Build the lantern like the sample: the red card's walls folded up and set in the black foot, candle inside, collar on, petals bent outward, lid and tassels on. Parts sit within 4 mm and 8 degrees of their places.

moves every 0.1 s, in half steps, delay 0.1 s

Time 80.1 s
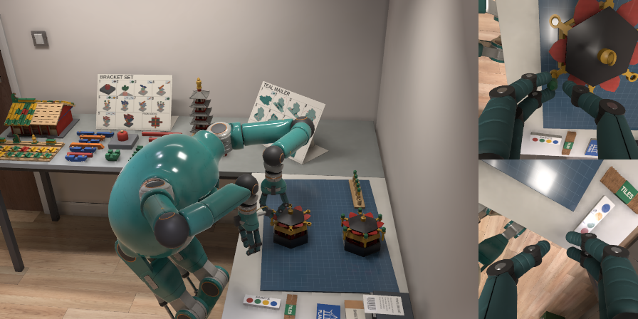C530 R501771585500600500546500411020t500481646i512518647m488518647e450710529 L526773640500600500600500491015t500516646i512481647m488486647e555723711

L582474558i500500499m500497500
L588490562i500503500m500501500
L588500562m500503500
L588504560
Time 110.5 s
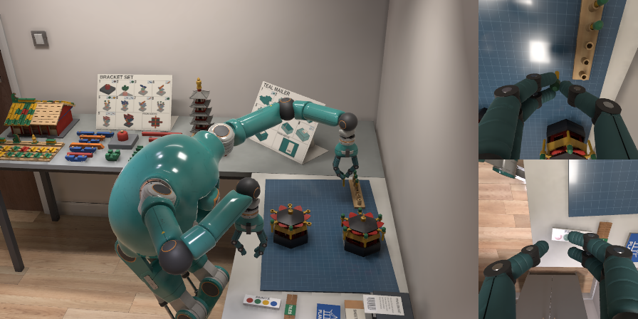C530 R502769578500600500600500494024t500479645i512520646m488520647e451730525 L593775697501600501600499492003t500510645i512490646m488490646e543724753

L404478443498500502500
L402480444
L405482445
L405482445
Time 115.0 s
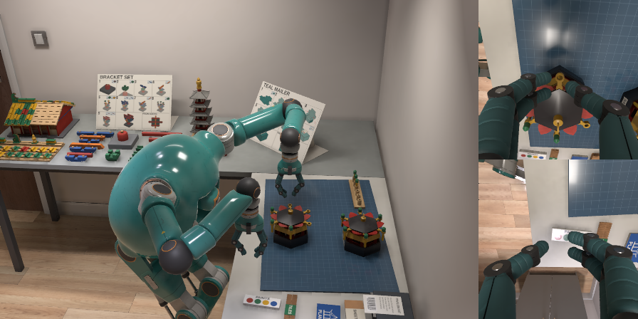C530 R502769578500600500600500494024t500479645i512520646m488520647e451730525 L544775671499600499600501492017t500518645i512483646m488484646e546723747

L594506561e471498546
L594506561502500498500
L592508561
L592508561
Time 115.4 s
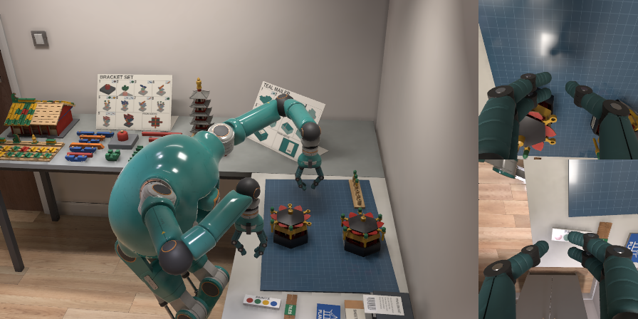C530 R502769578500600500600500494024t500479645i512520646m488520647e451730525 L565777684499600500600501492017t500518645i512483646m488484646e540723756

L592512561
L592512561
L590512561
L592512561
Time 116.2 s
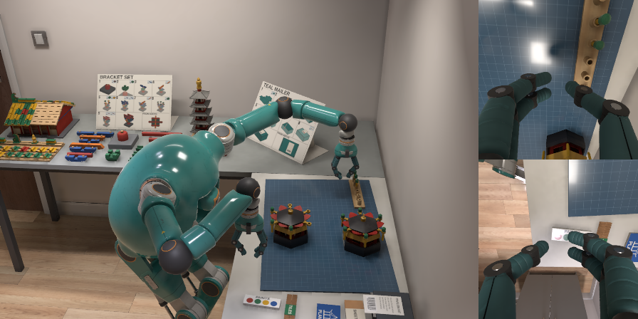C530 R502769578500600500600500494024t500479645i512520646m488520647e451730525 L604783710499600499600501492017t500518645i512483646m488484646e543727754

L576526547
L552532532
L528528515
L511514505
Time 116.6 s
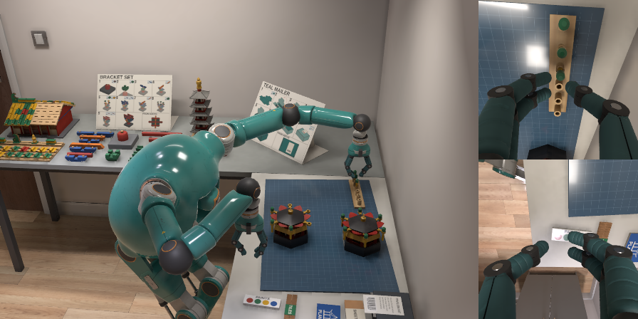C530 R502769578500600500600500494024t500479645i512520646m488520647e451730525 L616789718499600499600501492017t500518645i512483646m488484646e547732747

hold
hold
hold
L500500500
L500506500t500495500i500504500m500504500
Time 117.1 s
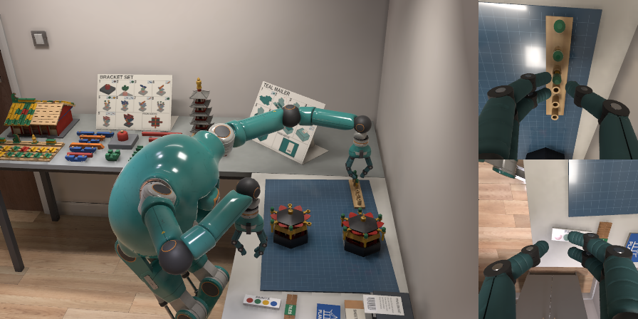C530 R502769578500600500600500494024t500479645i512520646m488520647e451730525 L616789718500600500600500492017t500518645i512483646m488484646e547732747

L500516500
L500524500t500495500i500504500m500504500
L500524500t500495500i500504500m500504500
L500518500t500495500i500504500m500504500
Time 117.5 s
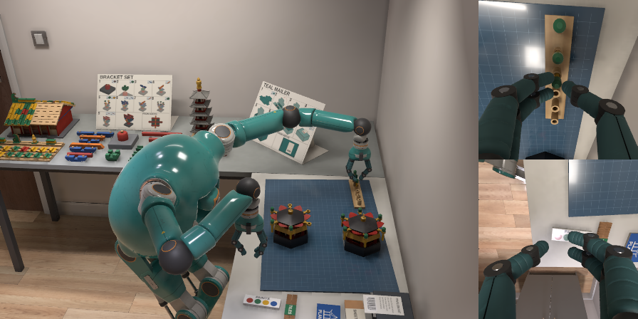C530 R502769578500600500600500494024t500479645i512520646m488520647e451730525 L616793718500600500600500492007t500512645i512488646m488488646e547733747

Lt500495500i500504500m500504500
Lt500499500i500501500m500501500
Lt500496498i500503499m500503499
L500488500t500494497i500504498m500504498
L500462500t500494497
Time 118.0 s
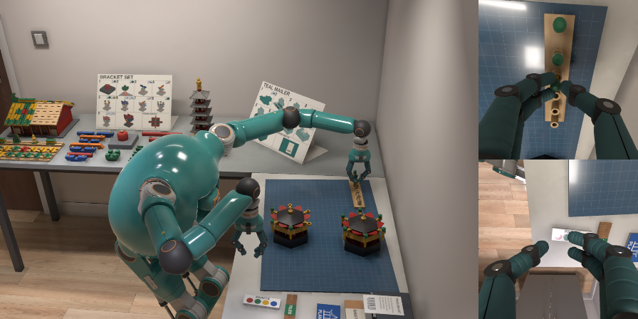C530 R502769578500600500600500494024t500479645i512520646m488520647e451730525 L616794718500600500600500492004t500510646i512489647m488489647e547734747

L490438487t500493497i500506498m500506498
L476432467e497466504
L459442445m500505498
L447456428i500505498
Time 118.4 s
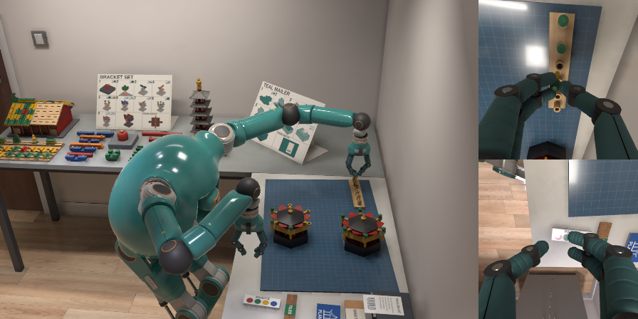C530 R502769578500600500600500494024t500479645i512520646m488520647e451730525 L613782713500600500600500492002t500509645i512490646m488490646e546728748

L439470417
L439474413
L439476413
L437478413e509490479
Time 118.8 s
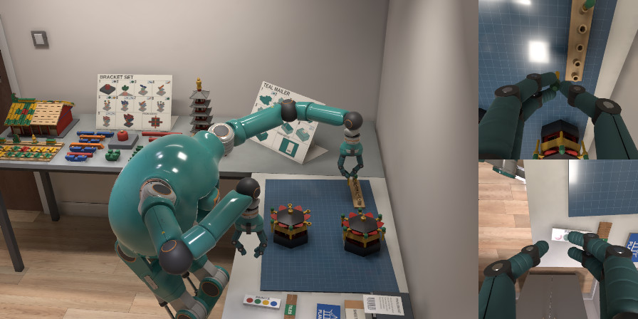C530 R502769578500600500600500494024t500479645i512520646m488520647e451730525 L600775696501600500600499492002t500509645i512490646m488490646e546726747

L437480413e511490474
L437480413e514494468
L437484411e517498460
L437482411e518496453
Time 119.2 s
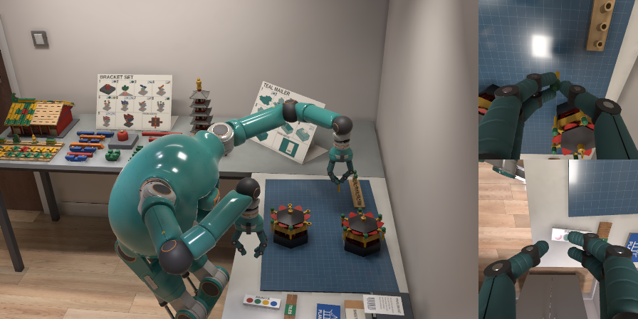C530 R502769578500600500600500494024t500479645i512520646m488520647e451730525 L586770677500600500600500492002t500509645i512490646m488490646e549724740

L437484413e518492447
L437482413
L437486413
L437488413
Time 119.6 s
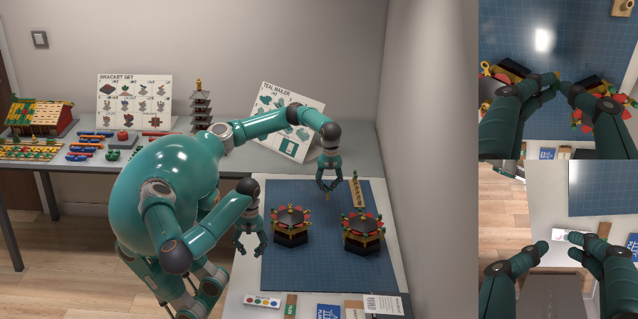C530 R502769578500600500600500494024t500479645i512520646m488520647e451730525 L572767659500600500600500492002t500509645i512490646m488490646e553723728

L437490411
L437494413e511492424
L449504428e504494437
L466520452
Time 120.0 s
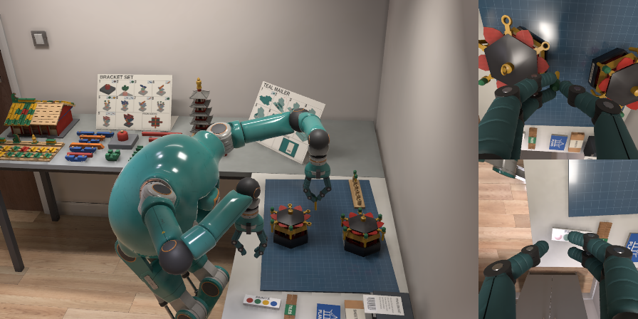C530 R502769578500600500600500494024t500479645i512520646m488520647e451730525 L559765640500600500600500492002t500509645i512490646m488490646e555722713

L483524476
hold
L500504500
L500500500
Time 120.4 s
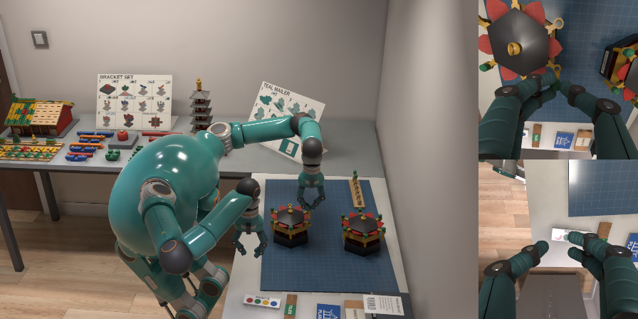C530 R502769578500600500600500494024t500479645i512520646m488520647e451730525 L555769636500600500600500492002t500509645i512490646m488490646e555723710

hold
L500506500
L498518500
L498526500
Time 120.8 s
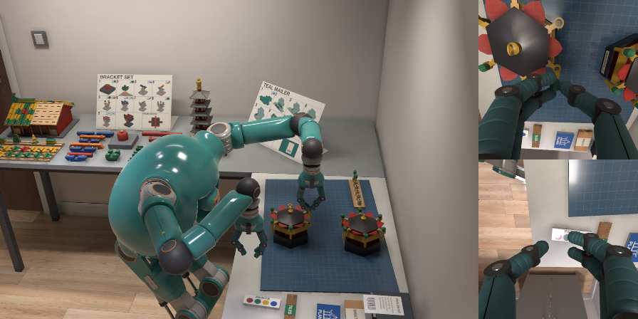C530 R502769578500600500600500494024t500479645i512520646m488520647e451730525 L555770636500600500600500492002t500509645i512490646m488490646e555724710

L500526500
L500530500
L500536500
L500540500
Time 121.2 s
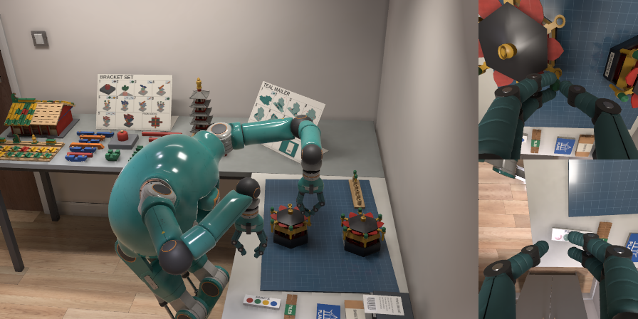C530 R502769578500600500600500494024t500479645i512520646m488520647e451730525 L555777636500600500600500492002t500509645i512490646m488490646e556728711

L502540500
L502530500
L500516498
hold
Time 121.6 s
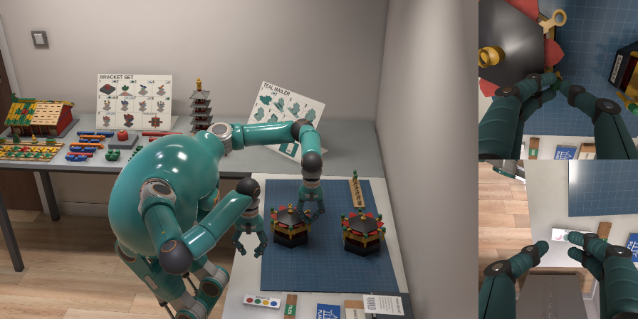C530 R502769578500600500600500494024t500479645i512520646m488520647e451730525 L555783636500600500600500492002t500509645i512490646m488490646e556731711

hold
hold
Lt500495498i500504499m500504499
Lt500500499i500500499m500500499
Lt500506500i500495500m500495500
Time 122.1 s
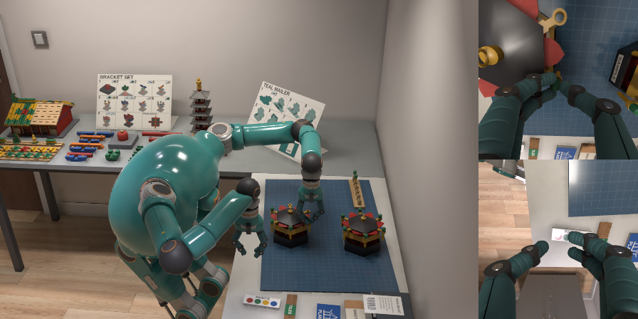C530 R502769578500600500600500494024t500479645i512520646m488520647e451730525 L555783635500600500600500492003t500510645i512489647m488490646e556731711

Lt500508500i500494500m500494500
Lt500508500i500494500m500493500
Lt500504500m500496500
Li500499500
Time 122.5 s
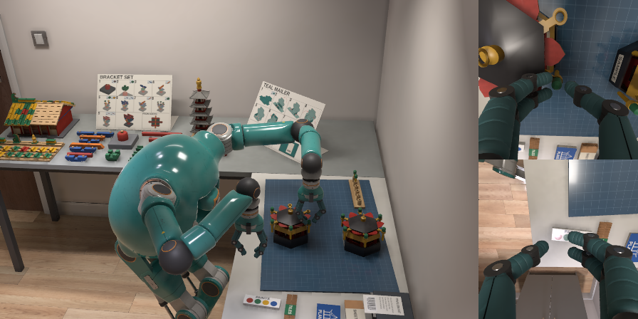C530 R502769578500600500600500494024t500479645i512520646m488520647e451730525 L555783635500600500600500492017t500518645i512484646m488483646e556731711

hold
L500498500
L498496500
L500484502
L503462506
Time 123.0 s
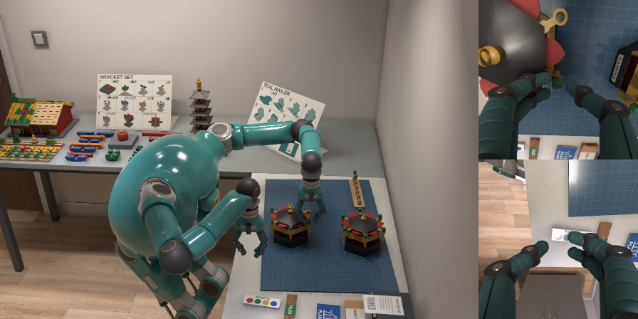C530 R502769578500600500600500494024t500479645i512520646m488520647e451730525 L555782636500600500600500492018t500518645i512483646m488483646e556731711

L518456528e497474525
L540470562e493476559
L557488586
L562498591
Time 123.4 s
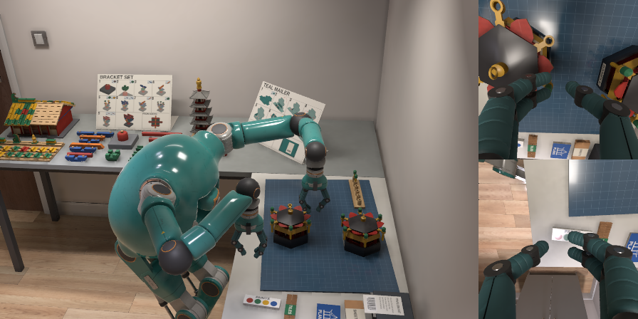C530 R502769578500600500600500494024t500479645i512520646m488520647e451729525 L563775647500600500600500492018t500518645i512483646m488483646e555726721

L562506593
L562504591
L560506591
L560506591
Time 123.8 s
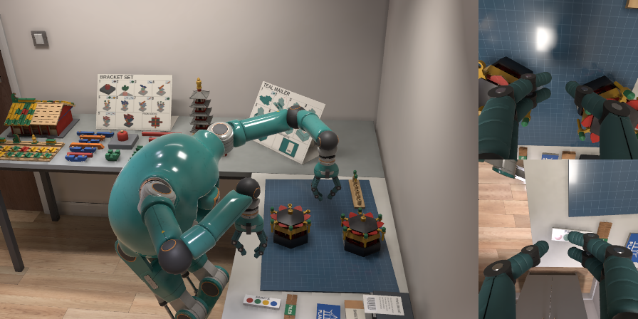C530 R502769578500600500600500494024t500479645i512520646m488520647e451729525 L576776666500600500600500492018t500518645i512483646m488483646e551727737

L562508591
Re502500500 L562510591e478494547
L562510591e479492541
Re502508500 L560508591
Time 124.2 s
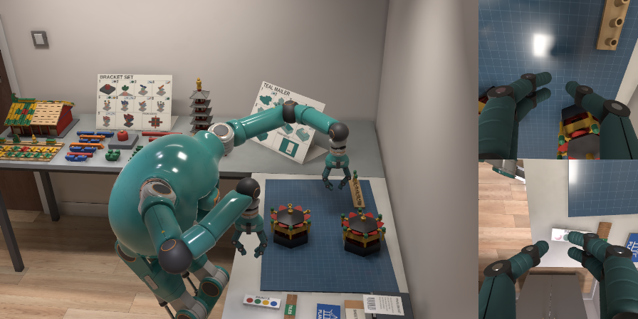C530 R502770578500600500600500494024t500479645i512520646m488520647e451729525 L589778686499600500600501492018t500518645i512483646m488483646e546726747

L562508591
L560516591
L562516591
L562514591
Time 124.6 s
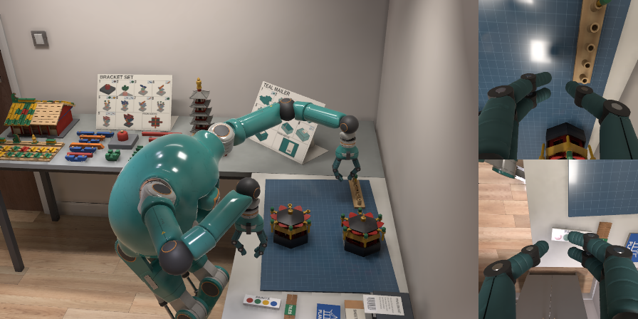C530 R502769578500600500600500494024t500479645i512520646m488520647e452730525 L602781705500600499600500492018t500518645i512483646m488483646e544727752

L559518589
L557522588
L549526575
L534532550
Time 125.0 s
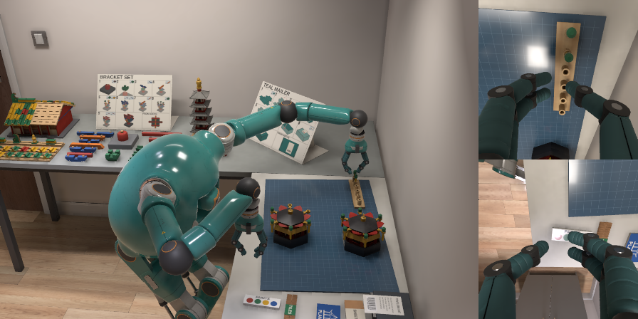C530 R502769578500600500600500494024t500479645i512520646m488520647e452730526 L615785723499600499600501492018t500518645i512483646m488483646e545730751

L517528526
hold
L502502500
hold
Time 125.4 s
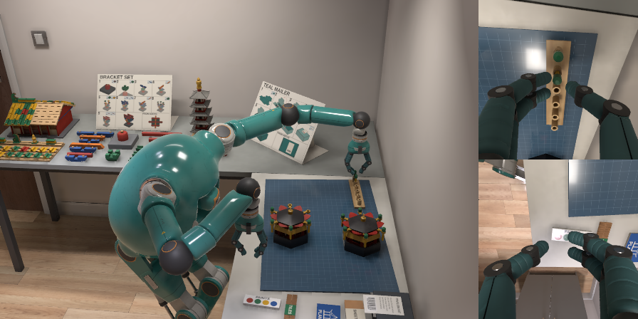C530 R502769578500600500600500494024t500479645i512520646m488520647e452730526 L617789727500600499600500492018t500518645i512483646m488483646e545732750

hold
L500512500t500496500i500504500m500504500
L500522500
L500524500t500496500i500504500m500504500
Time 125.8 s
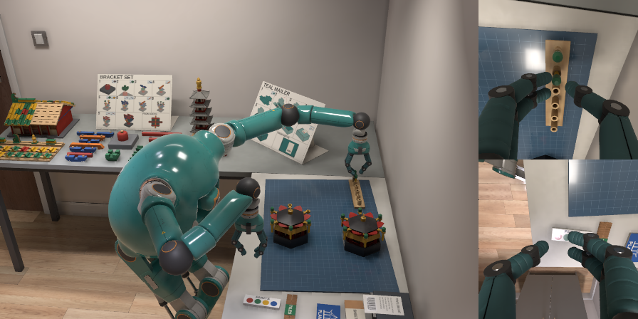C530 R502769578500600500600500494024t500479645i512520646m488520647e452730526 L617792727500600500600500492013t500516645i512486646m488485646e545732750

L500520500t500496500i500505500m500504500
L500512500t500496500m500504500
Lt500496500i500505500m500504500
Lt500501500i500505500m500504500
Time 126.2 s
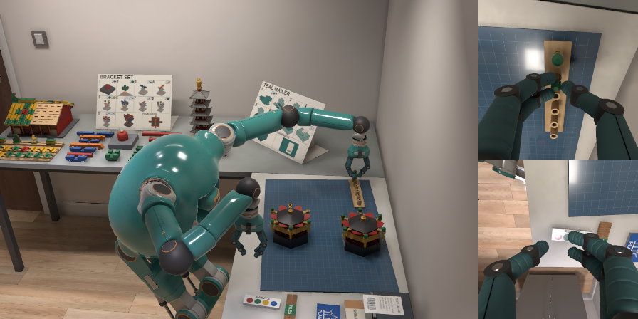C530 R502769578500600500600500494024t500479645i512520646m488520647e452730526 L617794726500600499600500492005t500512645i512490647m488489647e546734750

Lt500501500i500505500m500499500
Lt500498499i500501499m500501499
L500498500t500493498i500501499m500502499
L500476500i500502498m500504499
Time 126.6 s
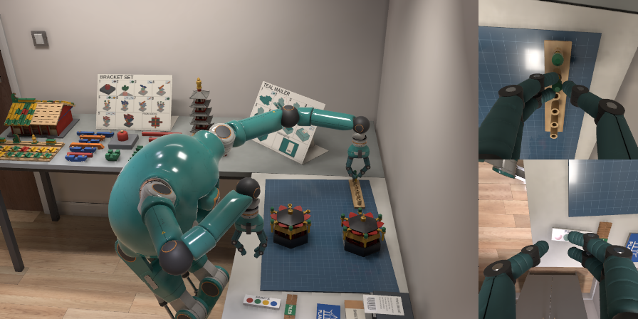C530 R502769578500600500600500494024t500479645i512520646m488520647e452730526 L617794727500600499600500492005t500512645i512492647m488489646e545734750

L498450498t500495498i500504498e500476500
L482434486e491466511
L462434468e484466520
L442446453m500504498
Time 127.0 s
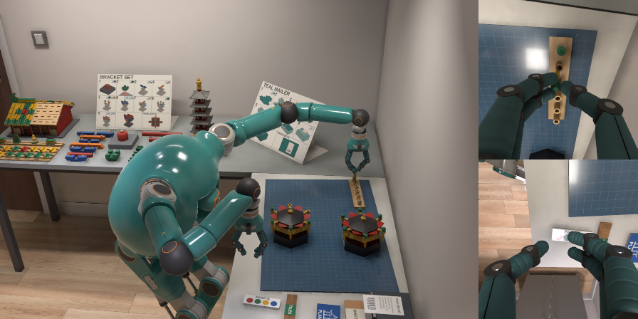C530 R502769578500600500600500494024t500479645i512520646m488520647e452730526 L613782723500600500600500492003t500511645i512492646m488490647e544727752

L426464443
L422474437m500505498
L421476435t500495498i500505498
L419478433t500494498
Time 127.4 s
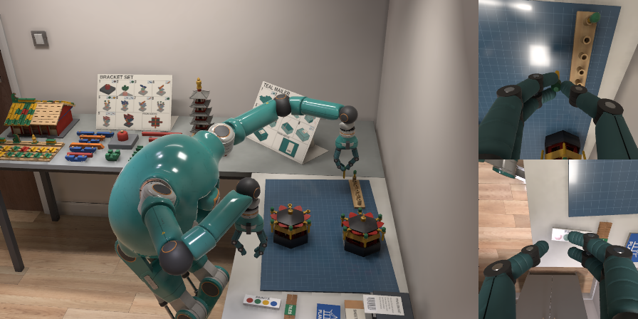C530 R502769578500600500600500494024t500479645i512520646m488520647e452731525 L597775711501600500600499492003t500511645i512492646m488490646e539723758

L419478433
L420480435m500505498
L421480435e500486496
L421482433
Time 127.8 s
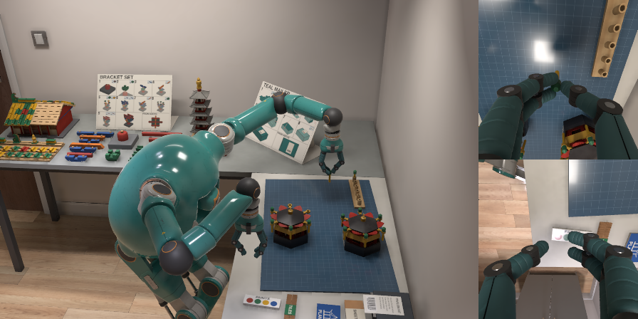C530 R502769578500600500600500494024t500479645i512520646m488520647e452731525 L580770697501600500600499492003t500511645i512492646m488490646e537721759

L419484433
L420484435
L420484435
L419486433
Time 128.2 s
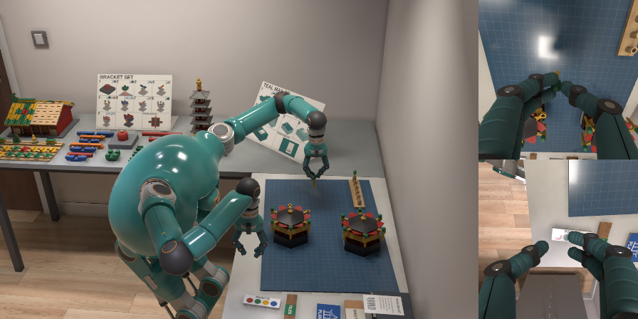C530 R502769578500600500600500494024t500479645i512520646m488520647e452731526 L562767683501600500600499492003t500511645i512492646m488490646e541720754

L419488433e527492454
L419492433e528490448
L424498439
L446514456
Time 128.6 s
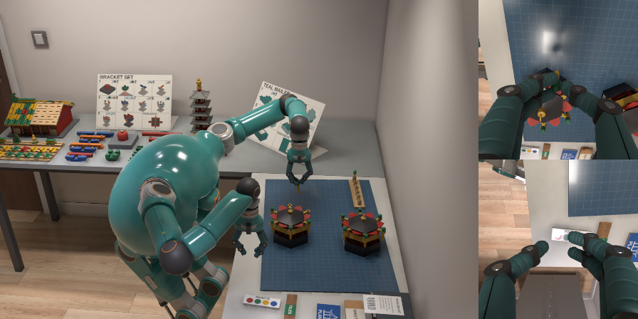C530 R502769578500600500600500494024t500479645i512520646m488520647e452730526 L545765669501600501600499492003t500511645i512492646m488490646e547719744

L471524473498500502500
L487520490
hold
hold
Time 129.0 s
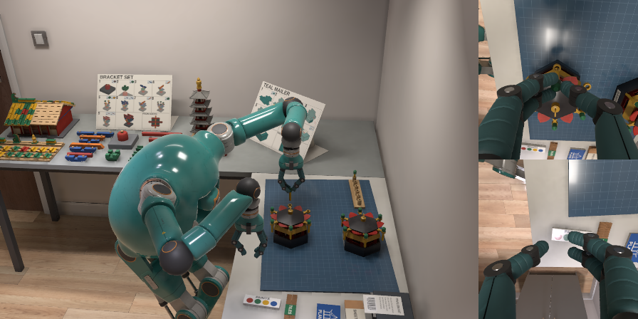C530 R502769578500600500600500494024t500479645i512520646m488520647e452730526 L541768666500600500600500492003t500511645i512492646m488490646e548720740

hold
L500514500
L500526500
L498528500
L498526500
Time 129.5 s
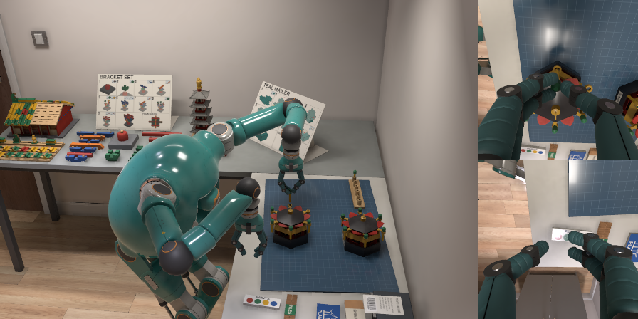C530 R502769578500600500600500494024t500479645i512520646m488520647e452730526 L541772666500600500600500492003t500511645i512492646m488490646e549722741

L500530500
L502538500
L502542500
L500538500
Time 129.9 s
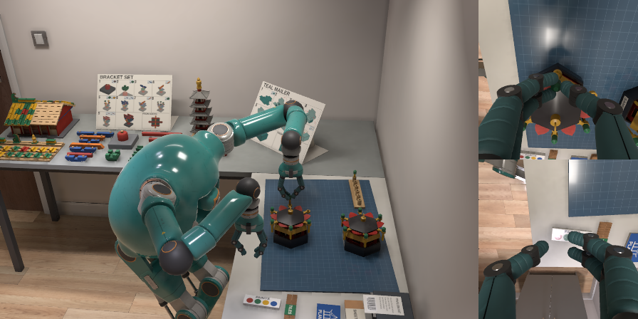C530 R502769578500600500600500494024t500479645i512520646m488520647e452730526 L541779666500600500600500492003t500511645i512492646m488490646e549726741

L500522500
L500508500
hold
hold
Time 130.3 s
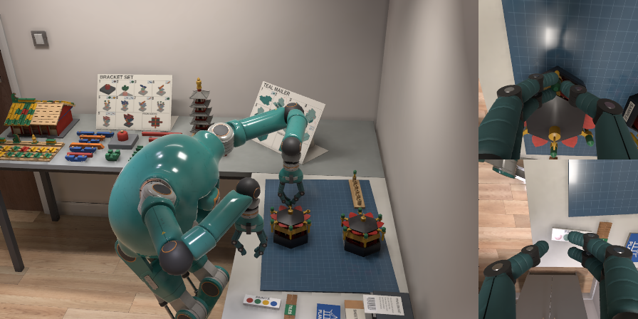C530 R502769578500600500600500494024t500479645i512520646m488520647e452730526 L541783666500600500600500492003t500511645i512492646m488490646e549727741

Li500504499m500504499
Lt500497498i500501499m500502499
Lt500503500i500496500m500497500
Lt500506500i500492500m500494500
